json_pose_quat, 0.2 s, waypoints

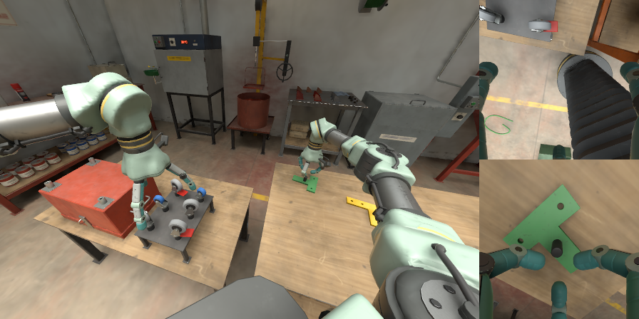R 527 -593 61, 0 0 -100, 55 83 0, 35, tips 0 -25 132, 22 13 133, -22 13 133. L 453 35 261, 0 0 -100, 0 -100 0, 142, tips 0 82 147, 71 -41 147, -71 -41 147. Base. Head -24 35. Camera 112 -36 582, 74 -34 -59, -41 -91 0
{"right": {"position": [0.527, -0.593, 0.061], "rotation": [0.002, -0.289, -0.957, 0.002], "gripper": 0.035, "thumb": [0.000, -0.025, 0.132], "index": [0.022, 0.013, 0.133], "middle": [-0.022, 0.013, 0.133]}, "left": {"position": [0.453, 0.035, 0.261], "rotation": [0.001, 1.000, 0.001, -0.002], "gripper": 0.142, "thumb": [0.000, 0.082, 0.147], "index": [0.071, -0.041, 0.147], "middle": [-0.071, -0.041, 0.147]}, "base": [0.000, 0.000, 0.000], "head": [-0.427, 0.619]}

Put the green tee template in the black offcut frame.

{"right": {"position": [0.524, -0.595, 0.061], "rotation": [0.001, -0.289, -0.957, 0.000], "middle": [-0.023, 0.013, 0.133]}, "left": {"position": [0.450, 0.032, 0.262], "rotation": [-0.001, 1.000, 0.000, -0.002]}, "base": [0.001, 0.000, 0.003]}
